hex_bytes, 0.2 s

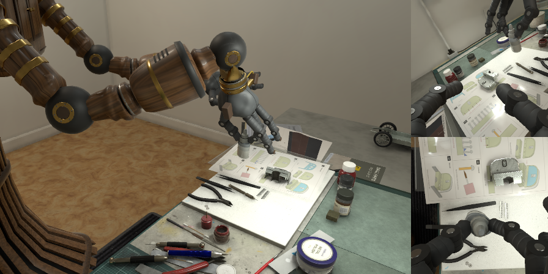R 100 356 768, 23 94 27, 86 -6 -51, 16, tips 0 -17 144, 23 77 145, 0 16 146, -23 78 145. L 91 335 993, 46 17 -87, -82 44 -36, 38, tips 0 29 145, 23 -100 131, 0 -27 146, -23 -100 131. Camera 1239, 1 42 91, 100 -2 0

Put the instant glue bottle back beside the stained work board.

5ED9067FE81B8057D1FCA8008008008008008008008008008008008008327F37E97F480F95BB25800800800800800800800800800800800800
